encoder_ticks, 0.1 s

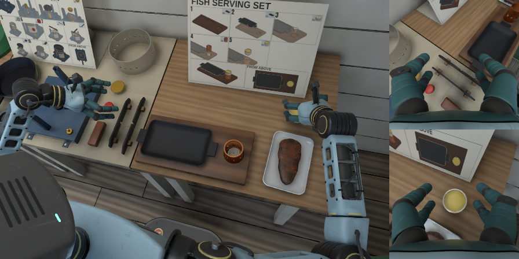R joints 27 64 -22 93 79 -55 74, 595 -372 81, 63 30 -71, 42 -91 -1, 75, tips 19 -46 131, 19 46 131, -19 46 131, -19 -46 131. L joints 9 52 6 130 -99 79 -107, 454 206 165, 45 -59 -67, -80 -60 -1, 84, tips 19 50 131, 19 -50 131, -19 -50 131, -19 51 131. Torso joints 602. Base. Camera 102 -285 872, 39 24 -89, 27 -95 -14
2360,2775,1795,3103,2944,1423,2894,75,19,-46,131,19,46,131,-19,46,131,-19,-46,131,2145,2634,2121,3522,926,2947,833,84,19,50,131,19,-50,131,-19,-50,131,-19,51,131,602,0,0,2048

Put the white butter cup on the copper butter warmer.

2358,2747,1780,3076,2921,1448,2883,76,19,-45,131,19,46,131,-19,46,131,-19,-46,131,2145,2634,2121,3522,926,2947,833,84,19,50,131,19,-51,131,-19,-51,131,-19,51,131,602,0,0,2048
